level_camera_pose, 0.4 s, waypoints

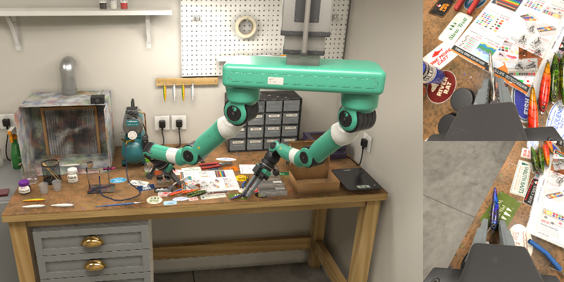R 167 970 1766, -56 78 -28, -44 0 90, 20. L -152 965 1864, 42 82 39, 68 0 -73, 15. Base. Camera 985, 0 38 93, 100 -1 0
R542743691444578472456500590020 L462741716542582539568500427015 B500500500

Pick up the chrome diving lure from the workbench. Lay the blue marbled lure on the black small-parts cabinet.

R542743692444578472456500590000 L462741716542582539568500427000
